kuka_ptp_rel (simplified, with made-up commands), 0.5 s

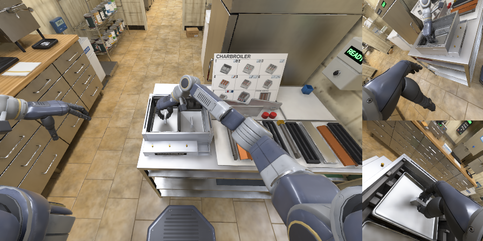R joints 0 63 -56 46 79 -69 -58, 570 84 88, 2 3 -100, 2 100 3, 7, tips 14 37 124, 23 58 125, 6 59 125, -10 43 56, -22 42 51. L joints 87 63 -55 98 89 -96 -38, 401 401 235, 0 -1 -100, -76 64 -1, 96, tips 15 12 123, 21 -106 124, 4 -106 125, -13 -107 122, -28 -104 102. Torso joints 673. Base. Head 0 52. Camera 111 2 647, 61 0 -79, 0 -100 0

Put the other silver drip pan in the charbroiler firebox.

R: PTP_REL {A1 -2.52, A2 -0.50, A3 -0.57, A4 -6.95, A5 2.71, A6 2.18, A7 -4.76}
R: GRIP(0.0)
L: PTP_REL {A1 -0.09, A2 -0.03, A3 -0.07, A4 -0.03, A5 -0.09, A6 0.07, A7 0.02}
